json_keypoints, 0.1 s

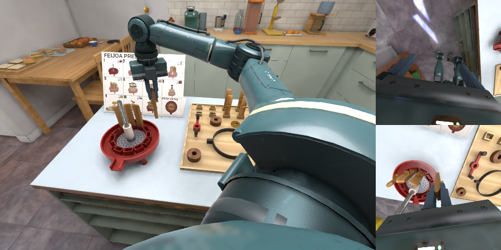R 507 -370 214, 0 1 -100, -50 -86 -1, 11. L 413 225 341, 0 0 -100, 0 -100 0, 110. Base. Head -50 41. Camera 84 -64 511, 49 -58 -66, -76 -65 0
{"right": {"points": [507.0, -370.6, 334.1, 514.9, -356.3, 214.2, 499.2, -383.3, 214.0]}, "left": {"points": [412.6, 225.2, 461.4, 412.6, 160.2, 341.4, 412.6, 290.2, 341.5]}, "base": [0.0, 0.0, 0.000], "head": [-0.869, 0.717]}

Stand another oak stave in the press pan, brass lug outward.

{"right": {"points": [516.2, -336.8, 339.6, 519.5, -324.1, 219.5, 511.3, -349.5, 219.6]}, "left": {"points": [412.8, 225.4, 461.5, 412.8, 160.4, 341.5, 412.8, 290.4, 341.5]}, "base": [-0.2, -0.1, 0.000], "head": [-0.867, 0.717]}
